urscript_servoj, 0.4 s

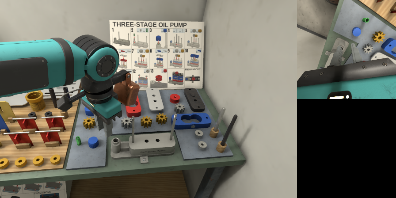R joints -1 -13 114 0 78 -2, 526 9 92, 1 0 -100, -5 100 0, 27. Camera 337 -333 512, 57 53 -63, 71 -70 5
servoj([-0.0195, -0.2182, 1.9896, -0.0014, 1.3623, -0.0289])
rq_move(193)

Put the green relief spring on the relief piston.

servoj([-0.1741, -0.2900, 2.0551, -0.0001, 1.3708, 0.1253])
